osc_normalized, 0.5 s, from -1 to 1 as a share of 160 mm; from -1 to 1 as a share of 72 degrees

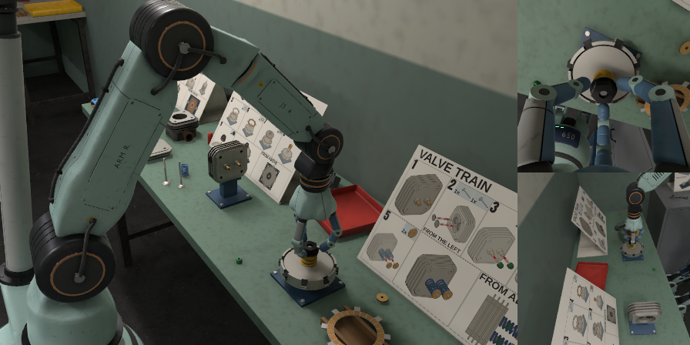R 431 -36 103, 0 0 -100, -13 -99 0, 40, tips 0 -28 147, 24 14 146, -25 14 147. Base. Camera -111 -691 769, 46 73 -50, 85 -53 1

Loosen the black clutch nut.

[0.000, 0.000, 0.000, -0.005, 0.003, -0.657, 0.53, 0.000, 0.017, 0.000, -0.007, -0.007, 0.000, 0.019, -0.010, 0.000, 0.000, 0.000, 0.000]
